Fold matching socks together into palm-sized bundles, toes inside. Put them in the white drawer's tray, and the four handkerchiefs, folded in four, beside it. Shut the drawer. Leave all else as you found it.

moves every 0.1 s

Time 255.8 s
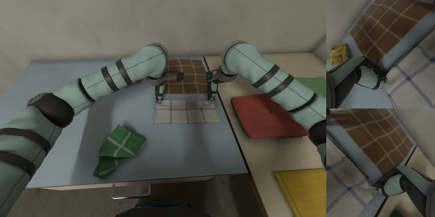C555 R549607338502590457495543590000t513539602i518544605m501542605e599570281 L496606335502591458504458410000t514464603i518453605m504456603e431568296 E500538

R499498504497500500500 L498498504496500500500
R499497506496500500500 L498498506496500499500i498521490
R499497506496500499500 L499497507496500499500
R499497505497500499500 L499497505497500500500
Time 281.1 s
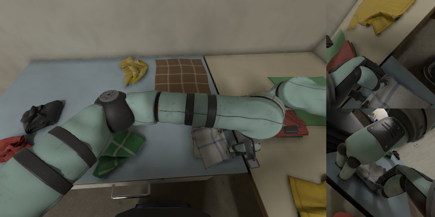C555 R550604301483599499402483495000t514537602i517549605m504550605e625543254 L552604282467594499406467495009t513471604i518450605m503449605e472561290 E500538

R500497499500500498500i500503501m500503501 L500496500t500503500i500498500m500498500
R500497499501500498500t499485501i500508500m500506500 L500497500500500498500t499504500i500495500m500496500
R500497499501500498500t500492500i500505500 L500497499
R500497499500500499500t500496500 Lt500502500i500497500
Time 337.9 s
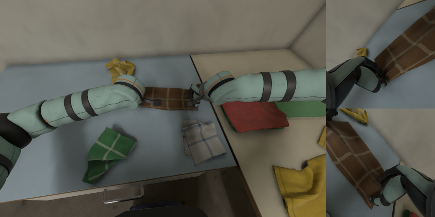C555 R533607335500600502486498599035t513513604i518560605m504562605e604541287 L478608332500600502513501401000t514464599i517452602m503451602e411573283 E495538

Rt502522496i500487497m500493498 Lt500494499i500504500
R499497499t502522495i500488496m500493498 L500495499t499503502i500500501m500500502
R499489499t501512497i500493498m500495499 L500488499t499505503i500499501
R500482499500499500500t500503500i500499500 L499482499500501500500t499506503i500499501m500499502
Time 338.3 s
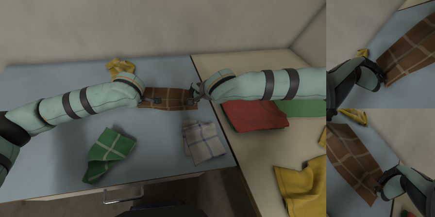C555 R532604335500600502486498599005t514534600i518548602m504555603e604539287 L478604332500600502513502401002t514466601i517451603m503452604e411572283 E495538

R500479499500496500500t499493503i500506502m500502501 L498479498500504500500t499508502i500495501m500495501
R499478501500492500500t499485504i500512503m500507502 L496478498500508500500t499510502i500493501m500492501
R500478503500488500500t499482503i500515502m500510501 L493478499500512500500t500515502i500487501m500486501
R501480503500486500500t499489502i500509501m500505501 L491480500500514500500t500508501i501495501m500494500
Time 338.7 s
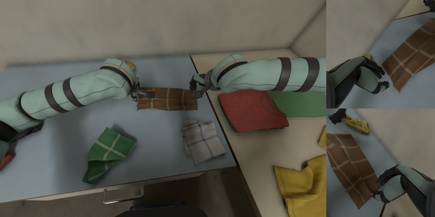C555 R533595336499600501472498596029t513520604i518560605m504562605e606535284 L476595332500600502499502400023t513478604i517442605m503442605e407567283 E495538

R501484503500487500500t499491501i500508501m500506501 L492485499500513500500t500509501i500493501m500492501
R500490502500490500500m500503500 L494490499500510500500t500507500i500494500m500493500
R500495500t500496500i500503500m500503500 Li500494500
Lt500504500m500496500
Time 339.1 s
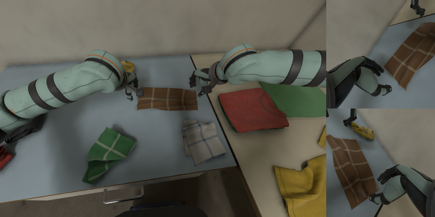C555 R533592337499600501461499592039t512514605i518565605m504565605e608533282 L474592332500600502487502401038t513485604i518435605m503435605e403566282 E495538

hold
hold
L500498499e500496501
Le496481503
Le494469503
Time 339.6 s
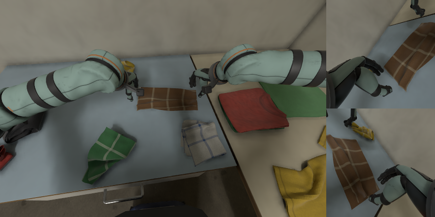C555 R533592337499600501461499592040t513513604i518565605m504566605e608533282 L474592332500600502487502401040t513487604i518435605m503434605e402562282 E495538

Le495466503
Le497466502
Le499476502
hold
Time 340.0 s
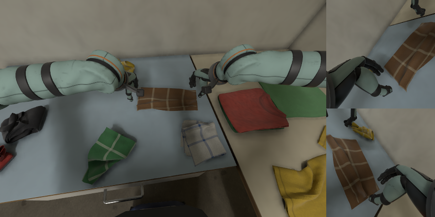C555 R533592337499600501461499592040t513513604i518565605m504566605e608533282 L474592332500600502487502401040t513487604i518435605m503434605e400548283 E495538

hold
hold
hold
R498498500500496500500i500501500 L500499498500504500500t500501500i500499500
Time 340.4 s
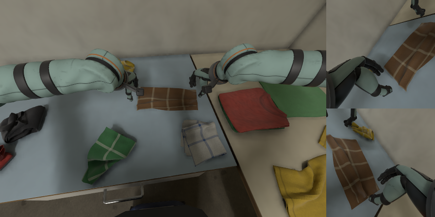C555 R533592337499600501461499592040t513513604i518565605m504566605e608533282 L474592332500600502487502401040t513487604i518435605m503434605e400547283 E495538

R495499501500492500500t500499500m500501500 L500499498500509500500m500499500
R492499503500490500500 L501499499500512500500
R489499505501488500500i500501500 L501499499500514500500t500501500i500499500
R486498507501486500500m500501500 L501498498501515500500
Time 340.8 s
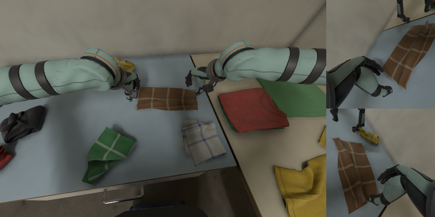C555 R530592339499600501448498585041t512512604i518566605m504566605e607534283 L475592332500600501470501404041t512487604i518434605m503433605e398549281 E495538

R484498508500485500500t500499500i500501500m500501500 L502498497501516500500t500501500i500499500m500499500
R482498509500485501500e485503512 L503499497500517500500t500501500
R480499509500485501500t500499500i500501500m500501500 L503499498500518499500t500501500i500499500
R479499508501484500500t500499500 L503499498500518499500t500501500
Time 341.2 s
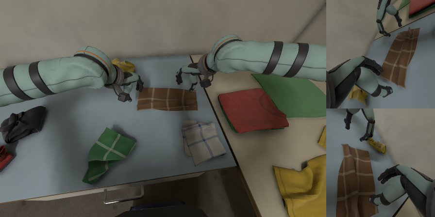C555 R522593343499600501430498571043t512512604i518567605m504567605e601536288 L476593331501600502447502415043t512488604i518433605m503433605e395551279 E495538

R478500508501483500500t500499500i500501500m500501500 L503500498500518500500t500501500i500499500m500499500
R479499508500484500500i500501500 L504499498500518500500t500501500i500499500
R479499506500485500500t500499500m500501500 L504499498500518500500t500501500
R479499504501486500500 L504499499500517500500
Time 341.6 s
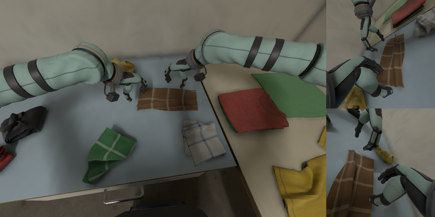C555 R512593347499600500414499551045t512511605i518568605m504568605e593540294 L478593331501600501425502433045t512489604i518432605m503432605e395552279 E495538

R479500504501486500500 L505500499500516500500
R478501504500486500500 L506501499500517500500
R475502503500486501500 L507503500500518500500
R472504502500486501500 L508504500500518500500
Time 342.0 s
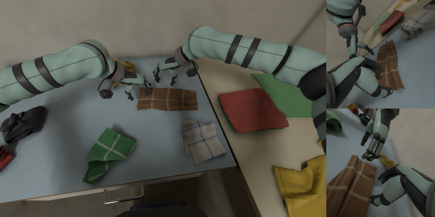C555 R502594349498600500405498532045t512510605i518568605m504569605e583545299 L480594331501600501411502455045t512490604i518432605m503432605e398555281 E495538

R471506502501485500500 L508505500500518500500
R472506502501486500500 L508507500500517499500
R475507502501487500500 L508508500500516499500
R479507501501488500500 L507507500500515500500
